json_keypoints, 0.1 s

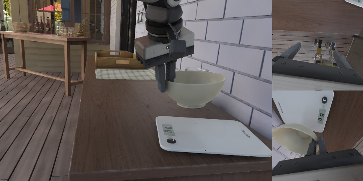R 592 59 114, 16 38 -91, -91 -31 -29, 10. L 344 211 253, 0 0 -100, 0 -100 0, 110. Camera 513 -442 232, 2 96 -26, 100 -1 6
{"right": {"points": [573.3, 13.4, 223.0, 606.2, 63.8, 118.1, 578.7, 54.4, 109.3]}, "left": {"points": [344.5, 210.6, 372.6, 344.5, 145.5, 252.7, 344.5, 275.5, 252.6]}}

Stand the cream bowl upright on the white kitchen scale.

{"right": {"points": [601.1, -22.3, 218.0, 633.1, 24.2, 111.6, 614.5, 19.4, 105.8]}, "left": {"points": [344.2, 210.5, 372.7, 344.1, 145.5, 252.8, 344.2, 275.5, 252.7]}}
